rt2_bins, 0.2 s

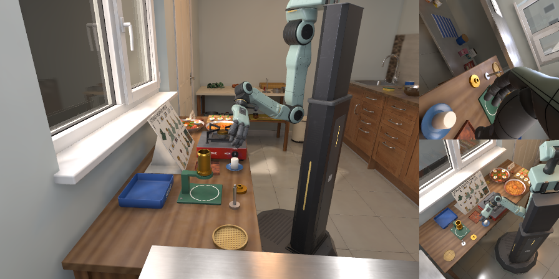R 138 406 151, 21 35 -91, -81 59 4, 54, tips 19 20 148, 31 92 150, 8 93 149, -13 48 80. Base. Camera -546 1249 561, 66 -66 -35, -71 -71 -1

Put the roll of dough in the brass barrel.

0 130 119 117 125 125 156 137 128 128 128 128 128 128 128 128 128 128 128 128 128 128 128
